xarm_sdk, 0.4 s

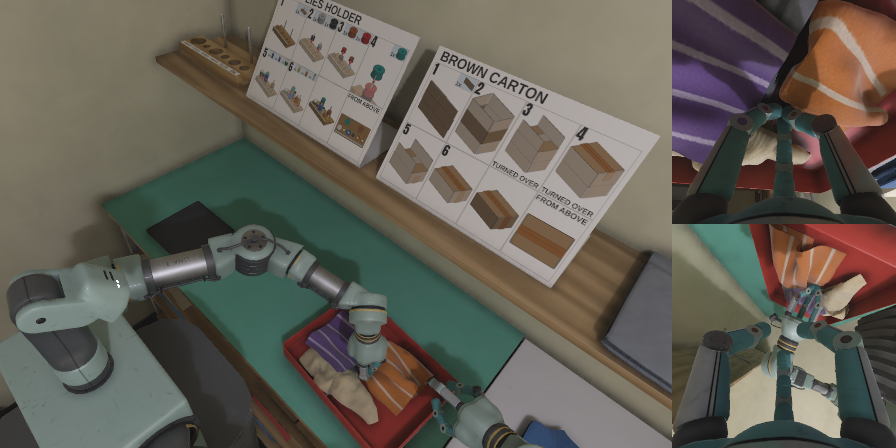R 500 -367 189, 29 79 -54, -94 34 -1, 35, tips 0 -26 147, 22 13 146, -22 12 146. L 496 -192 24, -1 -15 -99, 85 -53 7, 0, tips 0 5 147, 9 -6 149, -6 -3 148. Base. Camera 47 -437 1043, 53 46 -71, 70 -71 6
right.set_servo_cartesian([500.1, -367.3, 189.0, -179.4, 57.3, -109.1])
right.set_gripper_position(210)
right.move_thumb(0.0, -25.7, 146.8)
right.move_index(21.8, 12.6, 146.4)
right.move_middle(-22.4, 12.5, 146.5)
left.set_servo_cartesian([495.9, -192.0, 24.3, 175.8, 7.3, 57.7])
left.set_gripper_position(0)
left.move_thumb(0.0, 4.8, 147.3)
left.move_index(8.8, -5.8, 148.7)
left.move_middle(-6.4, -3.1, 148.2)
base.move(0.0, 0.0, 0.0)

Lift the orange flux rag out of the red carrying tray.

right.set_servo_cartesian([500.3, -367.3, 189.0, -179.3, 57.3, -108.9])
right.move_thumb(0.0, -25.8, 146.8)
right.move_index(21.9, 12.8, 146.4)
right.move_middle(-22.5, 12.4, 146.4)
left.set_servo_cartesian([496.2, -191.7, 22.8, 175.8, 7.2, 57.7])
left.set_gripper_position(253)
left.move_thumb(0.0, -23.3, 126.6)
left.move_index(-27.3, 16.0, 117.0)
left.move_middle(27.7, 16.0, 115.9)
